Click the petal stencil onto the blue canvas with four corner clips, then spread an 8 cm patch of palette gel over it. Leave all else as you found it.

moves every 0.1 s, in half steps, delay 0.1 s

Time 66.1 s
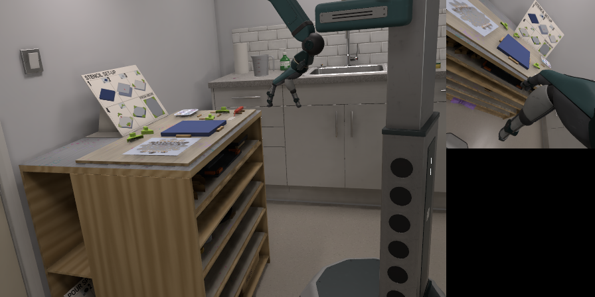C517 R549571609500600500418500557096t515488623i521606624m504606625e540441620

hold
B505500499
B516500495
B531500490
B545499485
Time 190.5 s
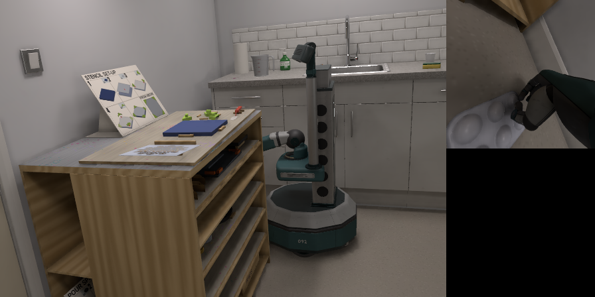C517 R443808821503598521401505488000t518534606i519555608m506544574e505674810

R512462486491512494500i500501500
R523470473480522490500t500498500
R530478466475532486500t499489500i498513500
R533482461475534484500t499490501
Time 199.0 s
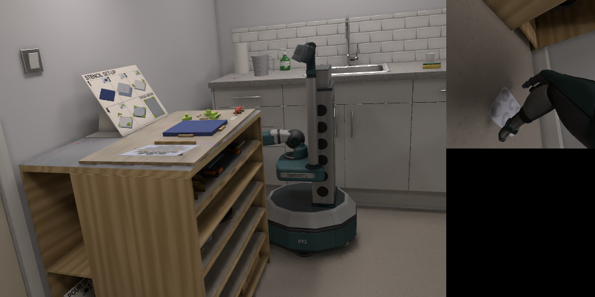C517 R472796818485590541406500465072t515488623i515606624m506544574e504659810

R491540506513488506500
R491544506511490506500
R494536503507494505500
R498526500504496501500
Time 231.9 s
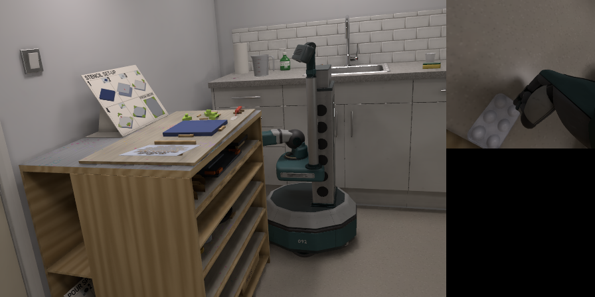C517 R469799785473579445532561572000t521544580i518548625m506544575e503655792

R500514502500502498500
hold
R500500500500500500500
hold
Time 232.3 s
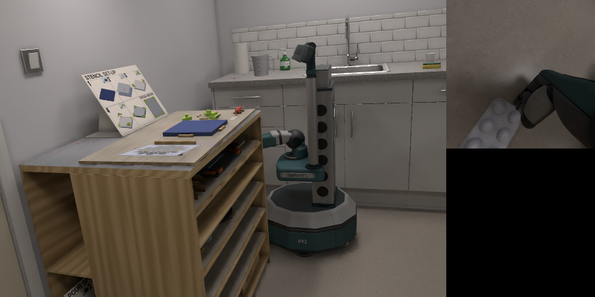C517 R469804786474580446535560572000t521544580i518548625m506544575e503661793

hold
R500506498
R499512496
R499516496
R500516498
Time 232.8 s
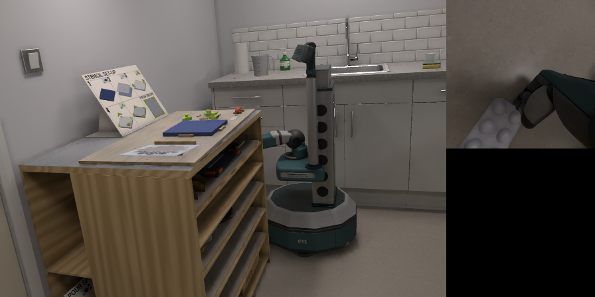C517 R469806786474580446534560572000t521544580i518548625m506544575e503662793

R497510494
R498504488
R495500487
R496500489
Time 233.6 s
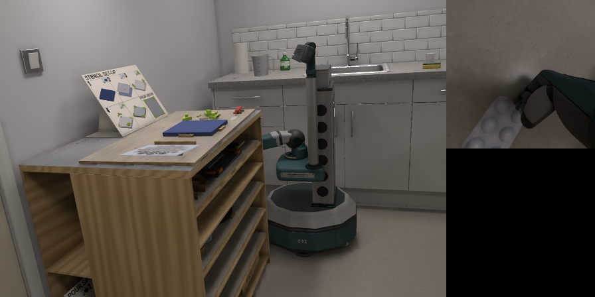C517 R468807784474580446535560572000t521544580i517550625m506544575e503664791

R499490494
R499488496
R499486496i500495499
R499484496i501494498
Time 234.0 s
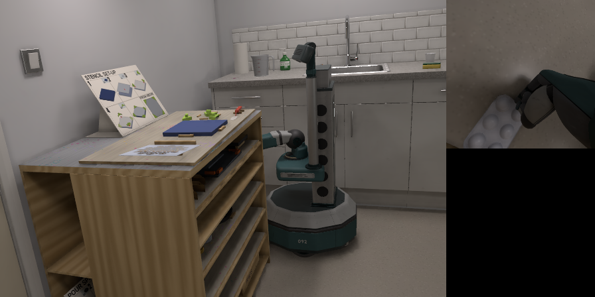C517 R468805783474580446535560572000t521544580i516554626m506544575e503662791

R497480496i501493498
R497478494
R497478493i501492498
R499480492
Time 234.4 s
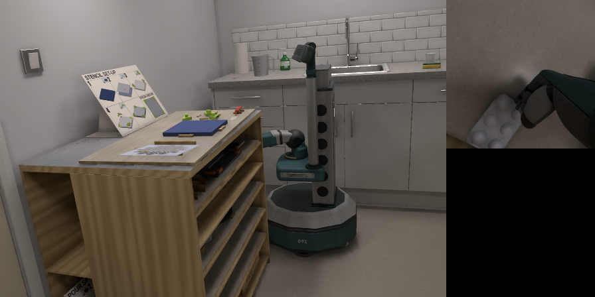C517 R468801782474580446535560572000t521544580i516554626m506544575e503658790

R496478491
R496480491i502490496
R497488493
hold
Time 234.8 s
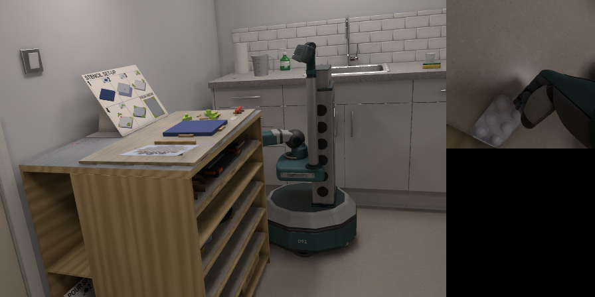C517 R468796782474580446535560572000t521544580i518547624m506544575e503654790

R497502494i501494498
hold
hold
R494494491i500495498
R493488487i500496498
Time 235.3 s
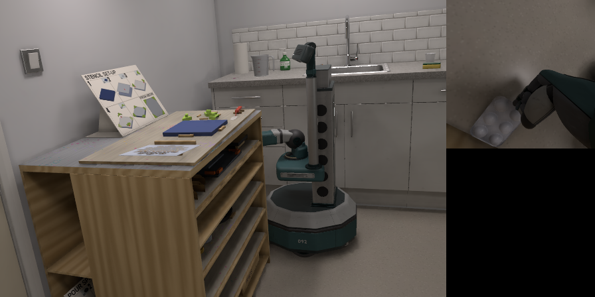C517 R468796782474580446535560572000t521544580i518545624m506544575e503653790

R493484485
R493484485
R495484485
R493484485
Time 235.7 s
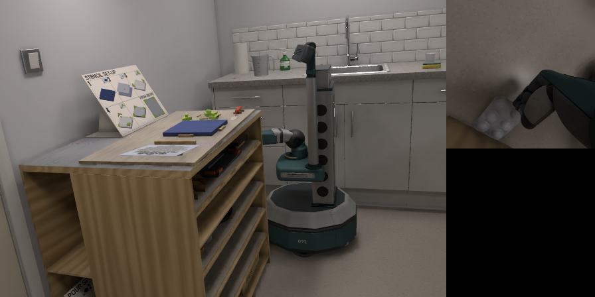C517 R467792780474580446535560572000t521543580i518544623m506544575e503650789

R493484483i500498499
R495486485
R496494489i500499500
R497500493
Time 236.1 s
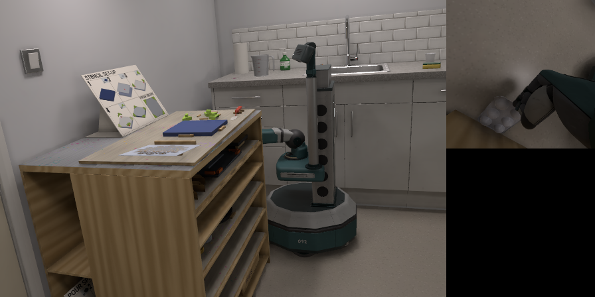C517 R467788778474580446535560572000t521543580i518543623m506544575e504646787

Ri499501500
hold
Ri499501500
Ri499502501
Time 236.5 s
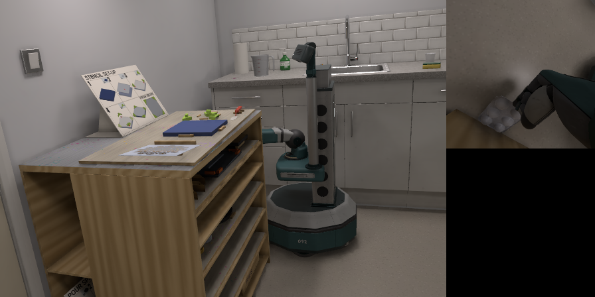C517 R466788778474580446535560572000t521543580i518544623m506544575e504646787

hold
R499504496499496506500i499503501
R499504496498492513500i499503501
R499504494499490516500i499504501
R501504494499490516500
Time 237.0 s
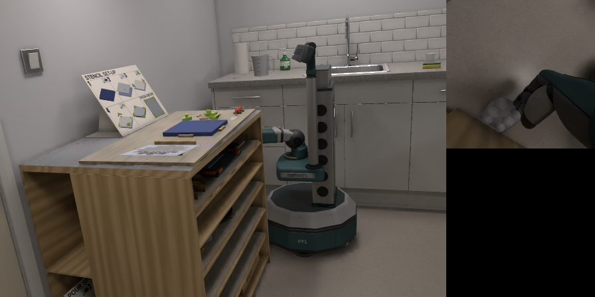C517 R466788778472579445530562573000t521544580i517546624m506544575e504646787

R501504496499490516500i499503501
R501504496499492516500i498504501
R501504496499492516500
R501504494499490516500
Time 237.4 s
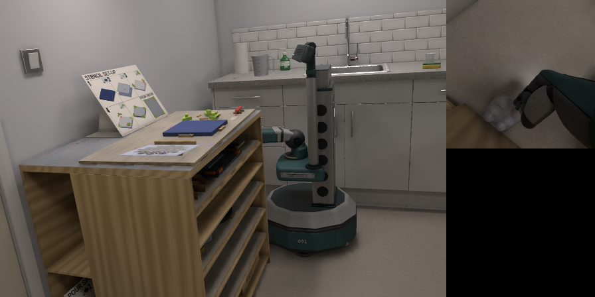C517 R467788778467575442518565574000t521544580i517549625m506544575e504645787

R501504494499490516500
R501504494499492516500i499503501
R501504496501492516500
R501504494501492516500
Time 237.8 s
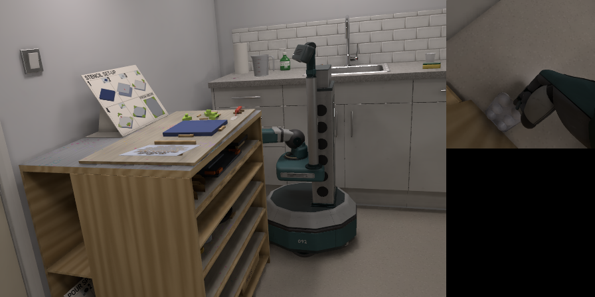C517 R467788777461570440504566575000t521544580i517549625m506544575e504646788

R499504494500494510500i499501500
hold
Ri499499500
hold
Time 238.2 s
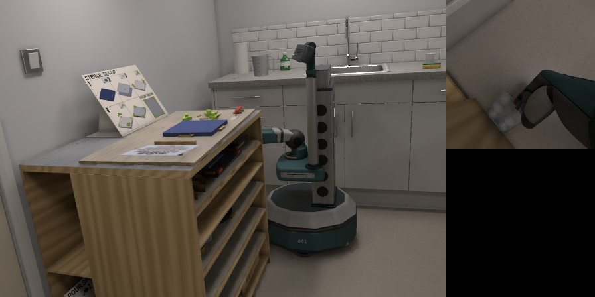C517 R467788777459568439498566575000t521544580i517549625m506544575e504646788

Ri499500500
hold
R499504494500500502500
R499504494500496508500
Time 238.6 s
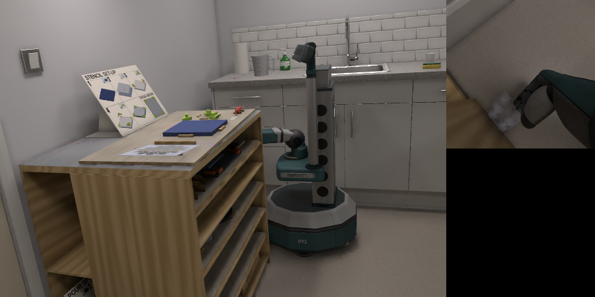C517 R467788777459568439498566575000t521544580i517547624m506544575e504647788

R499504494501494514500i499502501
R501504496501492516500
R501504496501492516500i499503501
R501504496503492516500
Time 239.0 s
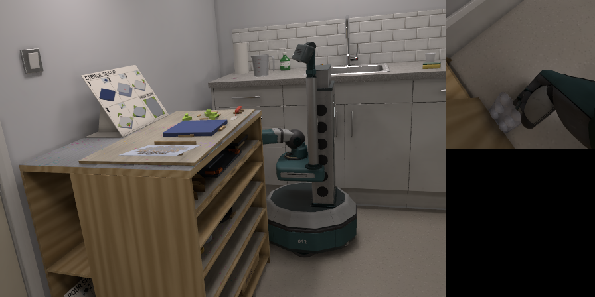C517 R467787777456565438490565575000t521544580i517546624m506544575e504648788

R501504496503492516500
R499504494503492518500
R499504494503492518500
R499506496503492518500i499503501
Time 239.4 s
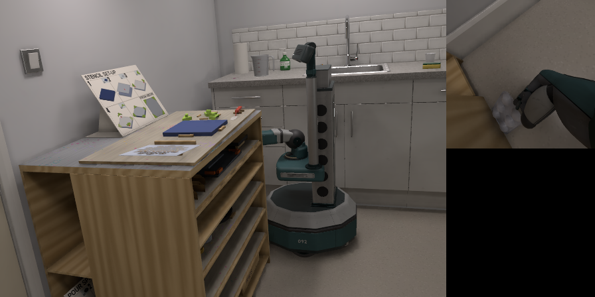C517 R467787777452561437479562576000t521544580i517548624m506544575e503651788

R499506496503492518500
R499504496503492516500
R499504494503494516500
R499504494502496510500
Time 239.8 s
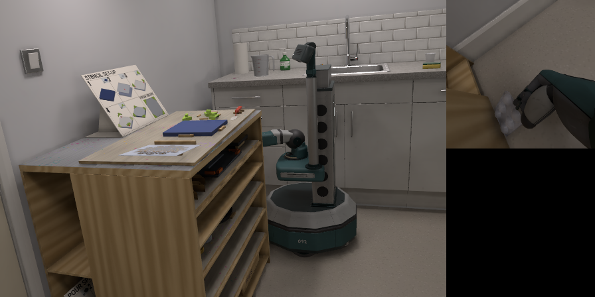C517 R467787777449557436467556576000t521544580i517547624m506544575e503655788

hold
hold
R497500493498500500500
R496494489
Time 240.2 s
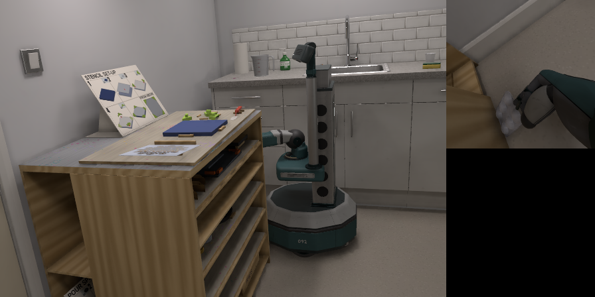C517 R467787777447555435464554576000t521544580i517547624m506544575e503656788

R495492485498500500500
R495492485498500500500i499504501
R495492485498500498500
R493492485498500498500
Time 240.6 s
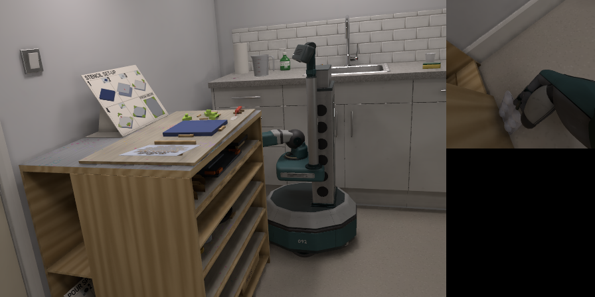C517 R467785775447554435464555575000t521544580i517548625m506544575e503655786

hold
hold
Ri498506502
hold
hold
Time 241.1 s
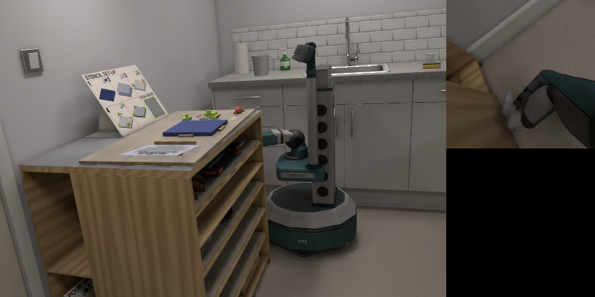C517 R466783773447554434464556575000t521544580i517547624m506544575e503653785

R499504496
hold
R496500491498500500500
R495496487
R495494485498500498500
R493496485498500498500
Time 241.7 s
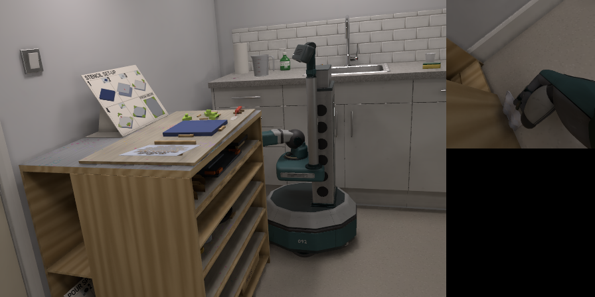C517 R466782772447553434464557574000t521544580i517548625m506544575e504652785

R493496485496500499500
R495496485
hold
R499502494
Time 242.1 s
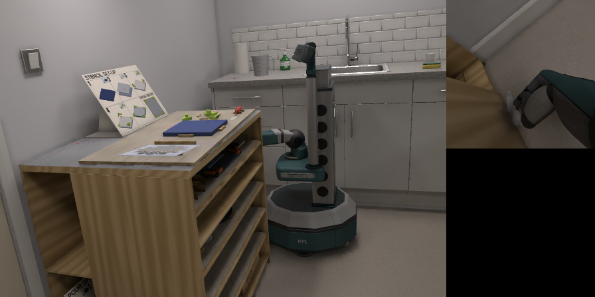C517 R465780770447552433465558573000t521544580i517547624m506544575e504650783

hold
hold
hold
R499502492498500500500
R496498489
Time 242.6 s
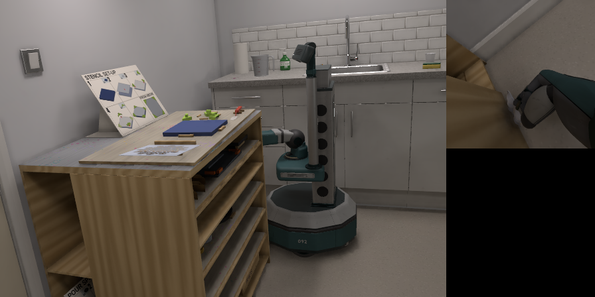C517 R465780769447552433464558573000t521544580i517547624m506544575e504650783

R495498487498500498500
R495498485498500498500
R495498485498500498500i498507502
R495498487498500498500
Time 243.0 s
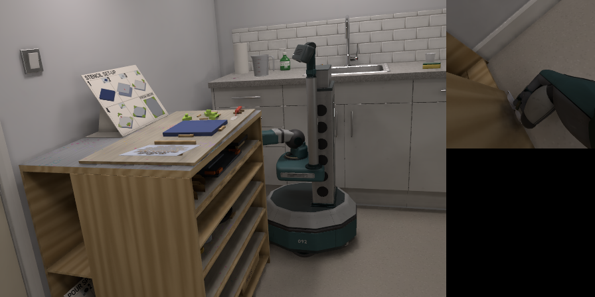C517 R464778767447550432465560572000t521544580i517546624m506544575e504649781

R496500491
hold
hold
hold
R499502494498500498500i498508502
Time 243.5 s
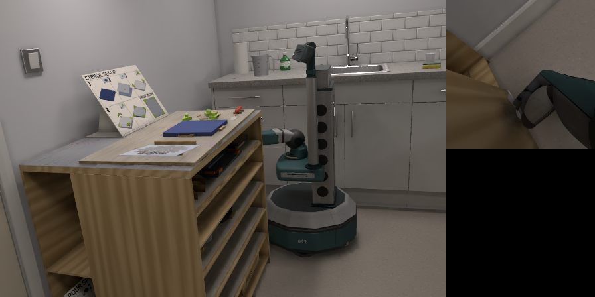C517 R463778765447550431465561571000t521544580i517547624m506544575e505648780

R498500488
R495500487498500498500i498507502
R495500487498500498500i498508503
R495500487498500498500i498507502
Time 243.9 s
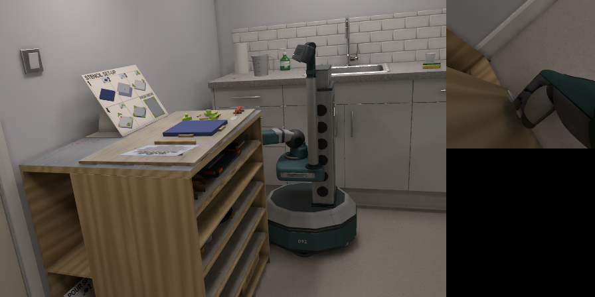C517 R463777763447549431466562570000t521544580i517547624m506544575e505647779

R495500487498500498500i498506502
R496502491498500500500i498509502
hold
hold
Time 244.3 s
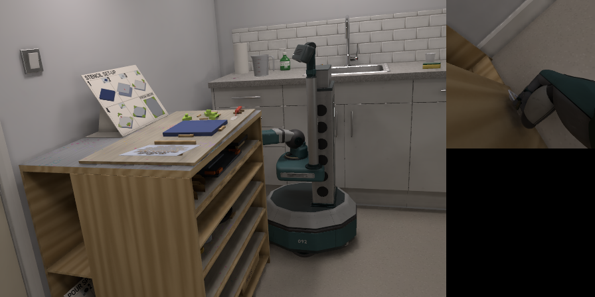C517 R462777761447548430466563570000t521544580i517546624m506544575e505647777

Ri498510503
hold
Ri498511503
hold
R499504496500500498500
R496502491498500498500
R495502487498500498500
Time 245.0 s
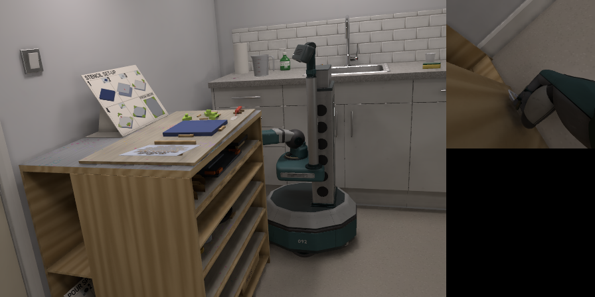C517 R462776760447548430466564569000t521544580i517547624m506544575e505647777

R495502487498500498500
R495504487498500498500
R495504487498502498500
hold
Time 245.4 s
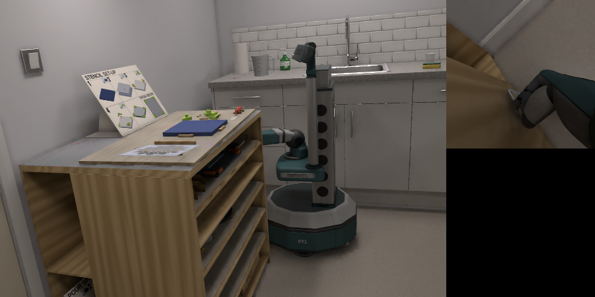C517 R460776757447547429466565568000t521544580i517547624m506544575e506647776

Ri498509502
R502504500500500500500
Ri498510502
Ri498511503
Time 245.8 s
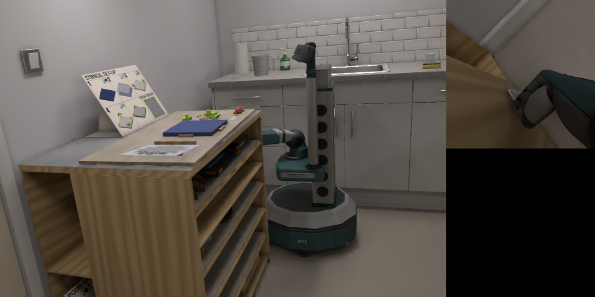C517 R460776757447546429467566568000t521544580i517547624m506544575e506647775

hold
R500504500
R500504498
R500504498
R499504496
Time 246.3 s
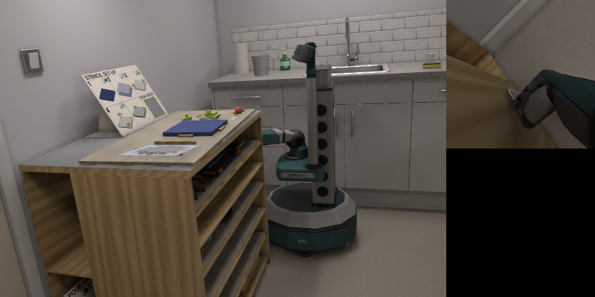C517 R460776756447546429467566568000t521544580i517548624m506544575e506647775

R499504496502498500500i498510502
R499504496
Ri498509502
R500504500500500498500
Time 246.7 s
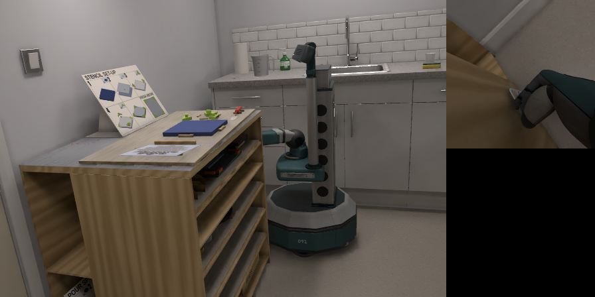C517 R460776756447546429466565568000t521544580i517548624m506544575e506647774

R500504500
hold
Ri498507502
Ri499506502
R500500500i499504502
R500496500i499503501
R500494500i499502501
R500494500i499500500
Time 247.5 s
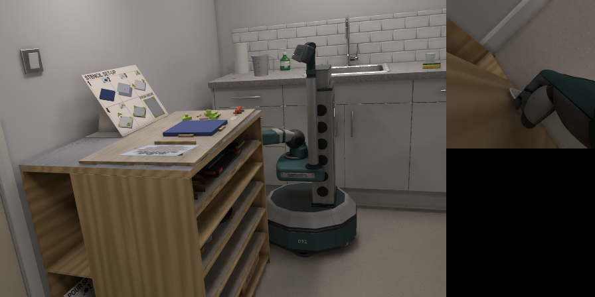C517 R460776756448547429466566568000t521544580i517549625m506544575e506646774

Ri500496499
R500498500i501496499
Ri500498500
hold
